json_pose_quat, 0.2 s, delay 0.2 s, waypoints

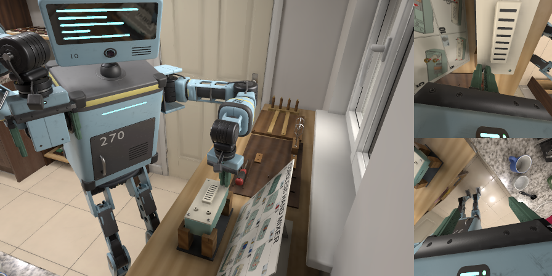R 328 -281 417, 0 0 -100, 0 -100 0, 110. L 473 169 149, -3 9 -100, -95 -30 0, 7. Base. Camera 990 -383 760, -64 58 -50, 66 75 2
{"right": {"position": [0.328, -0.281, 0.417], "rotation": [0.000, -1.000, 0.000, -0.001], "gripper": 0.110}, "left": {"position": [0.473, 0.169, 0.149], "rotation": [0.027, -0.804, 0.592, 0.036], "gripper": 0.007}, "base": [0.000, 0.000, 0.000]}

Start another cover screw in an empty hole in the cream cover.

{"right": {"position": [0.329, -0.281, 0.416], "rotation": [0.000, -1.000, 0.000, 0.000]}, "left": {"position": [0.469, 0.170, 0.145], "rotation": [0.038, -0.447, 0.894, 0.024], "gripper": 0.000}}
